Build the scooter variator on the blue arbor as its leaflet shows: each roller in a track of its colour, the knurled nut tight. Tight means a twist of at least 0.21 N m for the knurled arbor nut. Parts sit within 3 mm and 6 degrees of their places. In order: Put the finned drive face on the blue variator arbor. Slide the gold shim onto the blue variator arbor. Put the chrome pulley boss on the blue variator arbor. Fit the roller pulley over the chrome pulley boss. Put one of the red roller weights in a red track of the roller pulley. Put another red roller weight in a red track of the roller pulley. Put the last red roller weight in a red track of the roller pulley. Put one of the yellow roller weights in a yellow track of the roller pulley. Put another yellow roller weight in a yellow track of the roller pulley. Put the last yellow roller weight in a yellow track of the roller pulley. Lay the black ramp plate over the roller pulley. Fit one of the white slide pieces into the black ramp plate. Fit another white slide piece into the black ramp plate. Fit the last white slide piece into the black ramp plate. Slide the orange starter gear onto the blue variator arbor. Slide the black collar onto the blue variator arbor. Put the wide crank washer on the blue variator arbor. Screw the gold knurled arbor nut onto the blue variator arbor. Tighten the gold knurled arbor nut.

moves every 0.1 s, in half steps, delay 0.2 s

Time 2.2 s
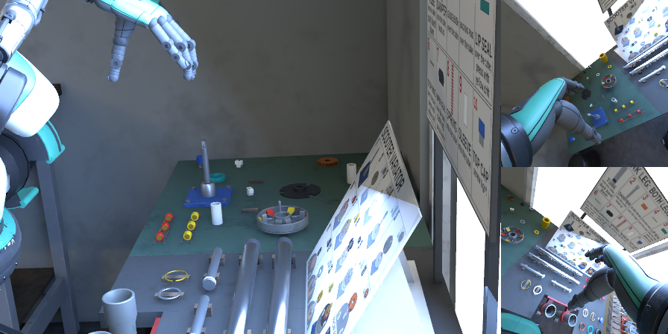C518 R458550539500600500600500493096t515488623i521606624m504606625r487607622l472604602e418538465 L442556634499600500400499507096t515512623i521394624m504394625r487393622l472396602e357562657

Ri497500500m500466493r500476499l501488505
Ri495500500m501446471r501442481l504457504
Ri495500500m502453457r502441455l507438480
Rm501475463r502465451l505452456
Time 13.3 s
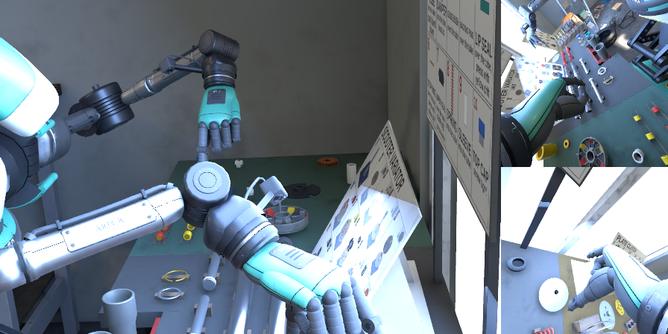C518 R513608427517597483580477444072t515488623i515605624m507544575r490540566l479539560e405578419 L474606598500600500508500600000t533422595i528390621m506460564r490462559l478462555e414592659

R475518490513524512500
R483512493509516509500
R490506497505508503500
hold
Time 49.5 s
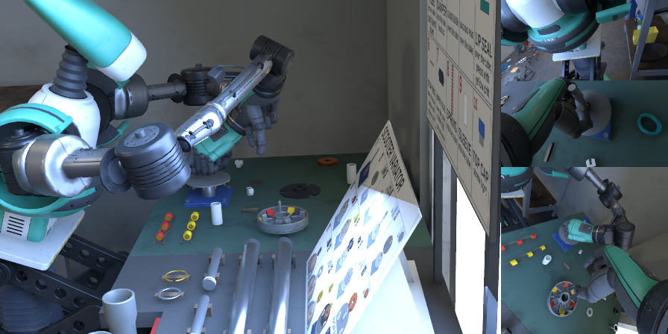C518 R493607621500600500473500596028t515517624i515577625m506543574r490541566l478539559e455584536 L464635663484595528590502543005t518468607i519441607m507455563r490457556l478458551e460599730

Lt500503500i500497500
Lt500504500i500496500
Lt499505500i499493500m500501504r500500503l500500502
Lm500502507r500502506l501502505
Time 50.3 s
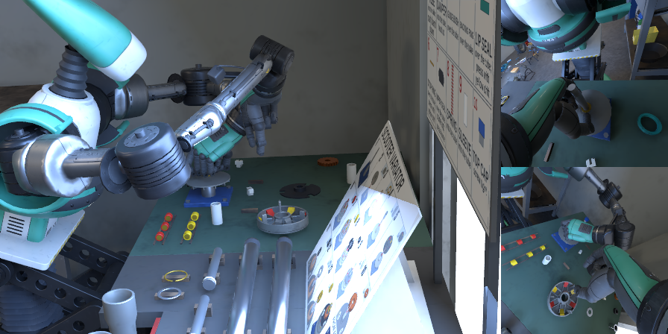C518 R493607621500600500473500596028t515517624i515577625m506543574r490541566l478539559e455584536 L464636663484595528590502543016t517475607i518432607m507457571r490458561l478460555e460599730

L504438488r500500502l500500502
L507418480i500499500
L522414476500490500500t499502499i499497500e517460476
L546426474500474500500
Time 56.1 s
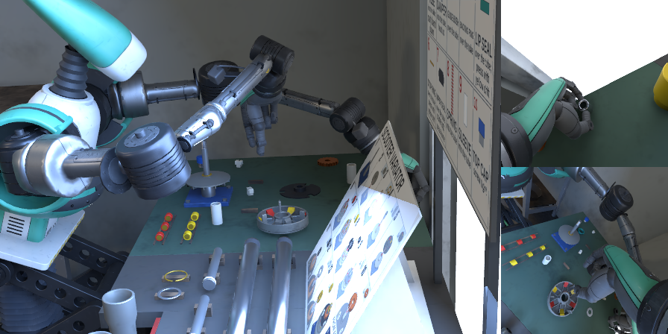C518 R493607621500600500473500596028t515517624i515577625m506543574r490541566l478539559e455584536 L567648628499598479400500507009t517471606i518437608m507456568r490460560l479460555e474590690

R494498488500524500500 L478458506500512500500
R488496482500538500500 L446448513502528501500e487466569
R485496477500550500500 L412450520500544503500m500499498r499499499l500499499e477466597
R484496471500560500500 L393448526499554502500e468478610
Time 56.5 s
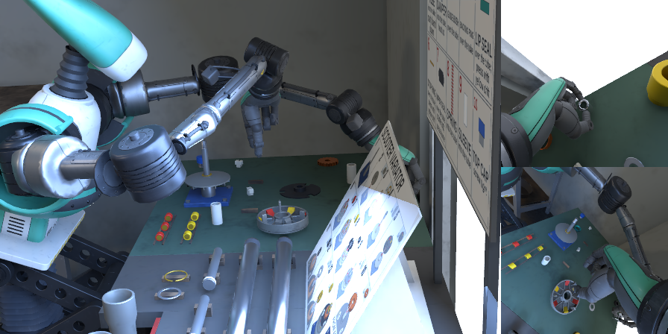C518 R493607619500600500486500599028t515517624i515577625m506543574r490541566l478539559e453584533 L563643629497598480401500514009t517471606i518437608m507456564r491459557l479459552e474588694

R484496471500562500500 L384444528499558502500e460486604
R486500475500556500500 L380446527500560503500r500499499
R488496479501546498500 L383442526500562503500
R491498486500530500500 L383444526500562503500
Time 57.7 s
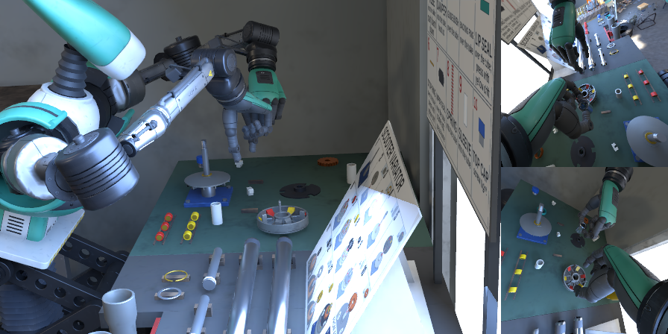C518 R488606610500600500549500587028t515517624i515577625m506543574r490541566l478539559e437580518 L489607646481598497486500599010t517471606i518437608m507455563r490457556l478458551e452581737

L463482508500520503500
hold
R500498500 L494496501
L500498500500502503500
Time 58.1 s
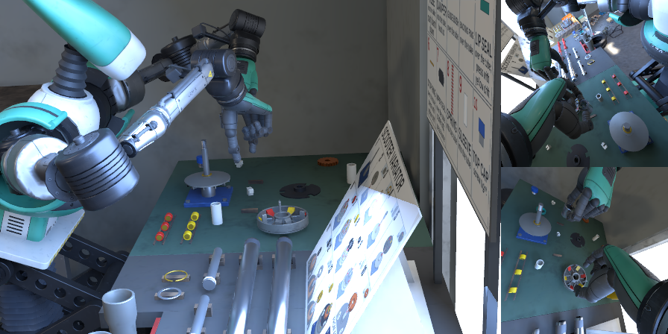C518 R488606610500600500549500587028t515517624i515577625m506543574r490541566l478539559e437580518 L478602649480598501506500600010t517471606i518437608m507455563r490457556l478458551e450581739

hold
hold
hold
hold
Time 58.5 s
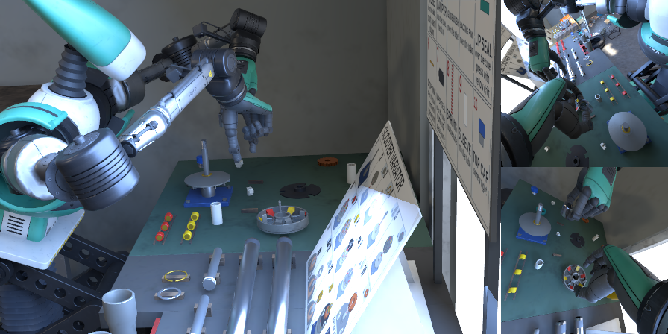C518 R488606610500600500549500587028t515517624i515577625m506543574r490541566l478539559e437580518 L478602649479598502507500600010t517471606i518437608m507455563r490457556l478458551e451581739

B497503500
B489510499
B479519498
B472525497
B471526497
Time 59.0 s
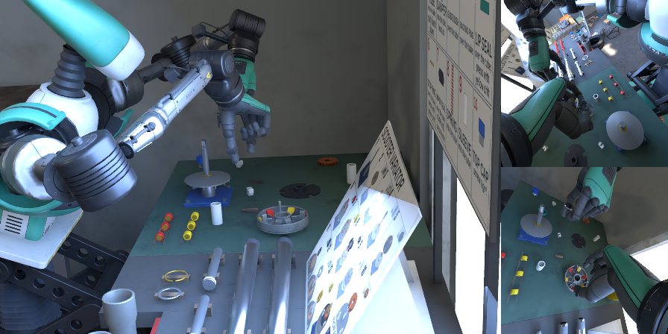C518 R486607612500600501550500587028t515517624i515577625m506543574r490541566l478539559e435580520 L476602651479598502508500600010t517471606i518437608m507455563r490457556l478458551e449581741

L497500500 B476521498
B486512499
hold
hold
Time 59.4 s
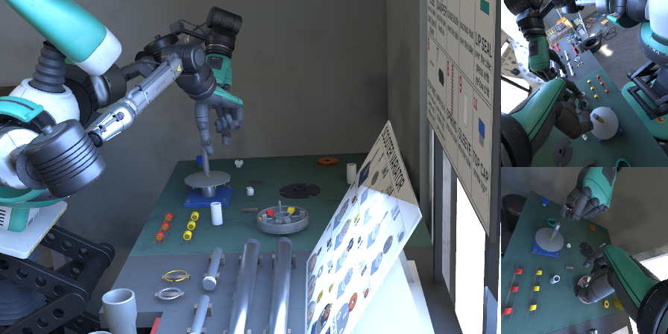C518 R473605624501600500550500587028t515517624i515577625m506543574r490541566l478539559e423580530 L463601662480598501508500600010t517471606i518437608m507455563r490457556l478458551e439581751

hold
hold
hold
hold
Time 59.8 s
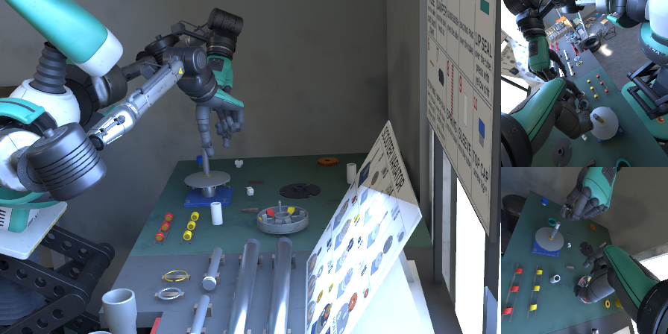C518 R474606623500600500550500587028t515517624i515577625m506543574r490541566l478539559e422580531 L464602662479598502508500600010t517471606i518437608m507455563r490457556l478458551e438582752

hold
L500516503
L500530507500498500500
L500530507
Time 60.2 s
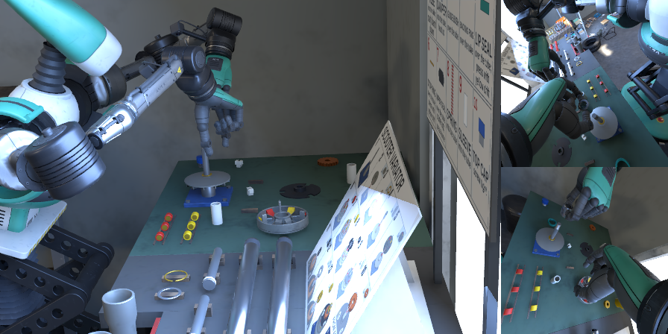C518 R474606623500600500550500587028t515517624i515577625m506543574r490541566l478539559e422580531 L464602662479598502508500600010t517471606i518437608m507455563r490457556l478458551e438581752

L499520504
L499510502
L498502499
hold
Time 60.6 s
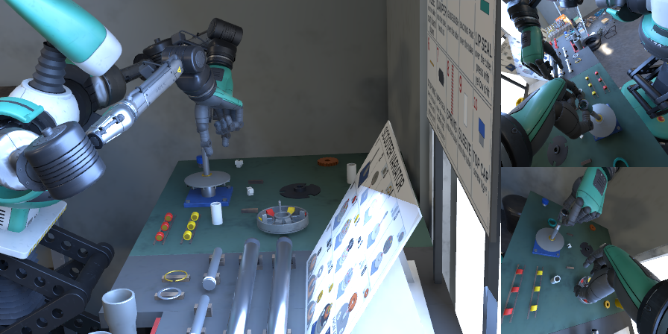C518 R474606623500600500550500587028t515517624i515577625m506543574r490541566l478539559e422580531 L464608663479598502507500600010t517471606i518437608m507455563r490457556l478458551e436584754

hold
hold
L500510500499500502500
L503520500495500504500
L502522501t501496498i501508496
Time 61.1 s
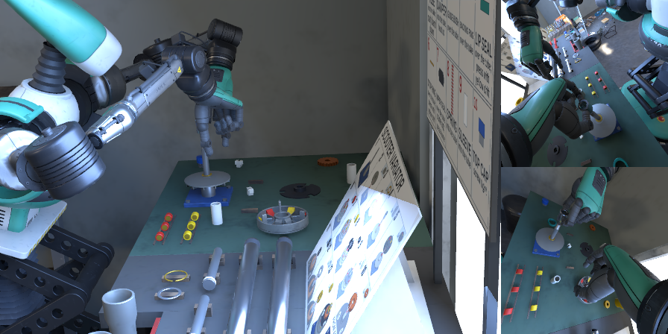C518 R474606623500600500550500587028t515517624i515577625m506543574r490541566l478539559e422580531 L464608663479598501507500600010t517471606i518437608m507455563r490457556l478458551e436584754

L502518501498500503500
L500514500
L500510500
hold
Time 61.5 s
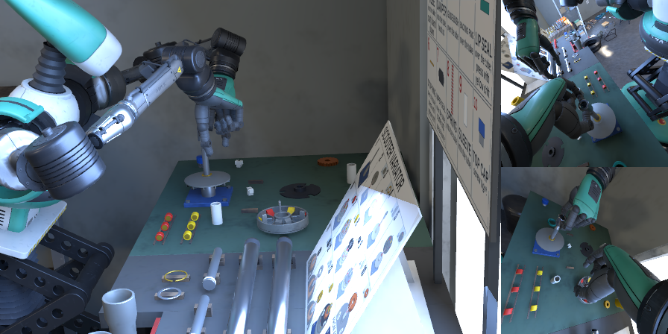C518 R474606623500600500550500587028t515517624i515577625m506543574r490541566l478539559e422580531 L464613663476597499507503600010t518471607i518437608m507455563r490457556l478458551e436587755

hold
hold
L498512499
L498526499
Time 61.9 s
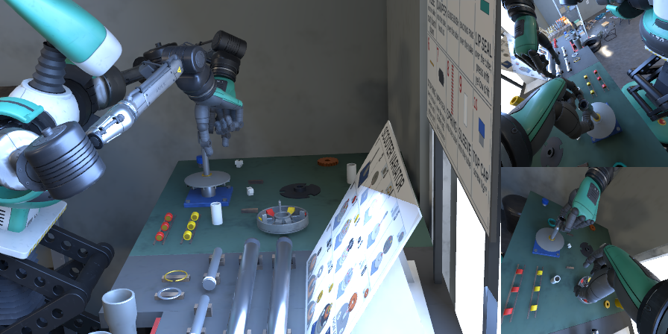C518 R474606623500600500550500587028t515517624i515577625m506543574r490541566l478539559e422580531 L464614663476597499507503600010t518471607i518437608m507455563r490457556l478458551e436587755

L500534500
L500534500e493502507
L500534500e493502507
L500532500e498510503
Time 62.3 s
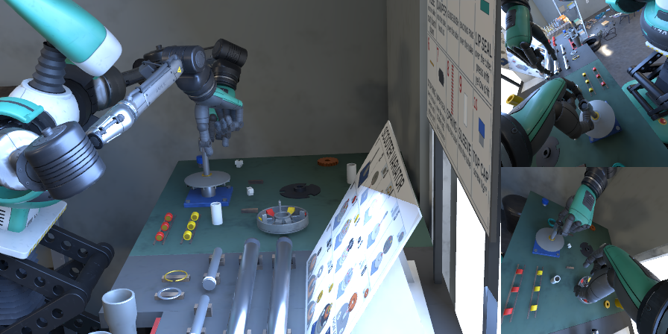C518 R474606623500600500550500587028t515517624i515577625m506543574r490541566l478539559e422580531 L464620663476597499507503600010t518471607i518437608m507455563r490457556l478458551e435589755

L497534500
L500532500
L500526500
L497522500
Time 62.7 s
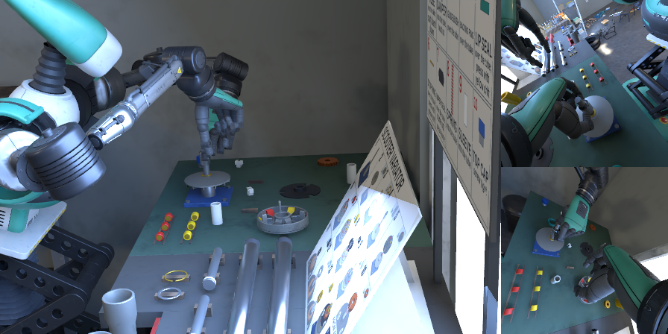C518 R474606623500600500550500587028t515517624i515577625m506543574r490541566l478539559e422580531 L464627663476597499507503600010t518471607i518437608m507455563r490457556l478458551e435591756

L500516500
L500510500
hold
hold
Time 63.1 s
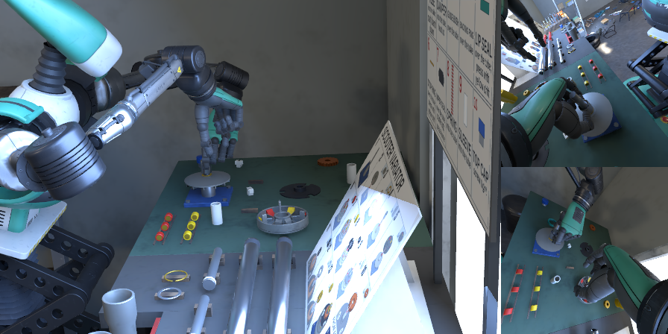C518 R474606623500600500550500587028t515517624i515577625m506543574r490541566l478539559e422580531 L464632663476597499507503600010t518471607i518437608m507455563r490457556l478458551e434593756

hold
R512504494502510501500t500502500i500498500 L500500500t500498499i501504498
R528510485505524503500t501510499i501490499m500500498r500500498l501500499 Lt501500500i500501500
R543518474506538505500t500502500i500497500m500501500r500499500l501500500 Lt500501500i500499500
R555524468509548504500t500511498i501490498m500500499r500500499l500500499 Lt500502500i500498500
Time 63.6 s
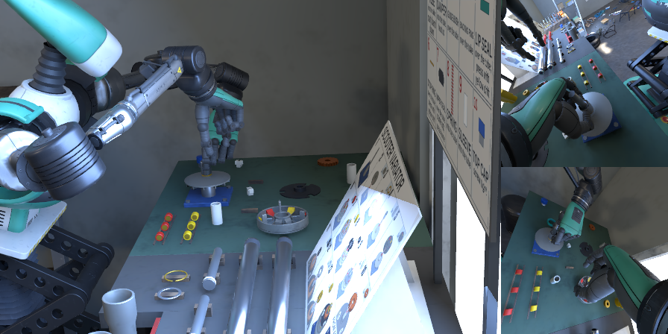C518 R475606623500600500553500585027t515517624i515576625m506543574r490541566l478539559e422580531 L464632663476597499507503600010t518471607i518437608m507455563r490457556l478458551e434593756

R564528465511556505500t500496501i500504501m500500501r500500501l500500501 Lt499503499i500498499
R570530461513560507500t500496501e498504499 L500494500t499503500i499498500
R571532460511562508500e502500501 L503476500t499503500i499496500m500501502r500501501l500501501
R570530461511562505500e508500506 L508452499t499501500m500501505r500503503l500502504
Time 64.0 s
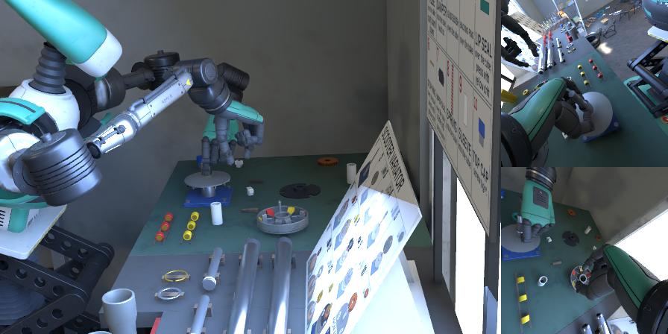C518 R486611617497600508578498562015t515526623i516568624m506543573r490540565l479539559e421582530 L464632663476597499507503600013t519473607i518434608m507455563r490457556l478458551e434593756

R559526469509554504500 L517430497m500502507r500502506l500501503
R547520472508542503500 L524418505501498498500m500501507l501502503
R531514481505528503500 L528424540501496491500m500500506r500500503l501501504
R517508490502518501500 L529442580500496486500r500500502e462480529
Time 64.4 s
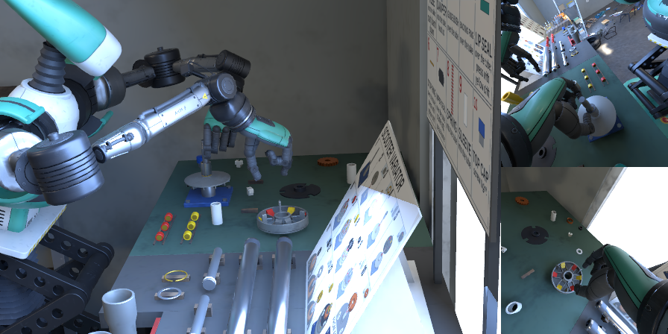C518 R501618609497598518597499523024t515520624i515574626m506543574r490540566l479539560e423582531 L466623663476597499507503600017t517475607i517431608m507457568r490460560l478460554e436590755

R508502499 L531460608501494481500r500500502l500499503
L529474617502492480500r500500502l500500502
R500500500500500500500 L526484607502492480500m500500501r500500502
L521488587502494484500r500500502
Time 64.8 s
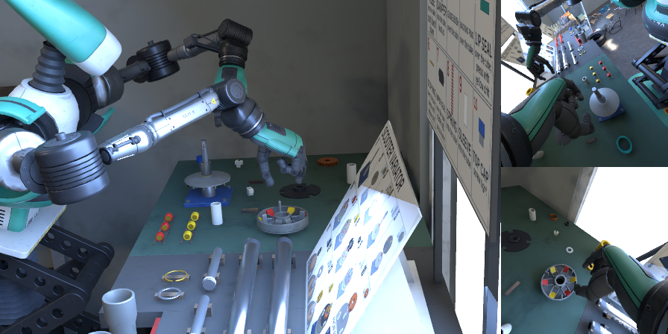C518 R506620606498598521600500508024t515520624i515574626m506543574r490540566l479539560e424583532 L473610678486599499504502600017t517475606i517430608m507457573r490460563l479461558e429586760

L514492559503496490500
L509494536503498492500
L504498518
hold
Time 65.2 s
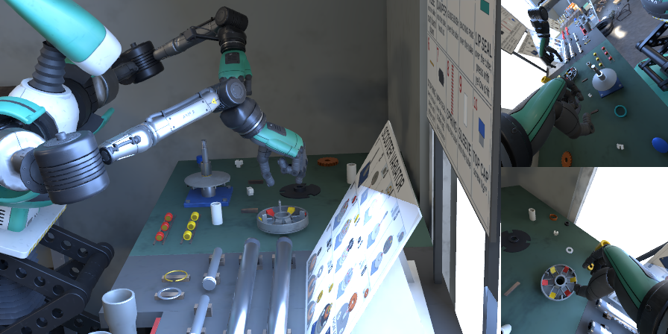C518 R506620607498598521600500508024t515520624i515574626m506543574r490540566l479539560e424583532 L478607697499600499499501600017t517475606i517430608m507457574r490460566l479461560e419588766

hold
hold
hold
R497516508
R497536518
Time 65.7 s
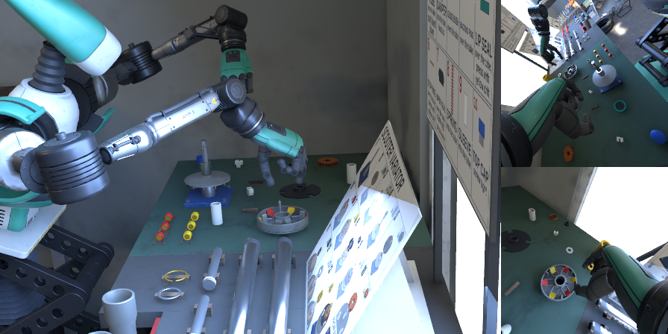C518 R506620606498598521600500508024t515520624i515574626m506543574r490540566l479539560e424583532 L479607699500600500499500600017t517475606i517430608m507457574r490460566l479461560e418588766

R496552526
R493560530500502500500
R493560530
R495556524e511512508
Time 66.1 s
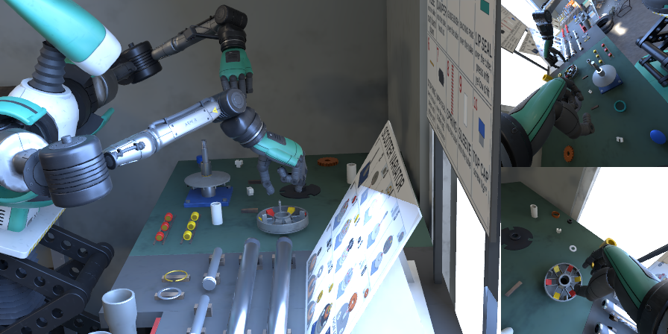C518 R506627610498598521600500508024t515520624i515574626m506543574r490540566l479539560e426585533 L479607699500600500499500600017t517475606i517430608m507457574r490460566l479461560e418588766

R497544515
R498530506
R499522502
R498518499
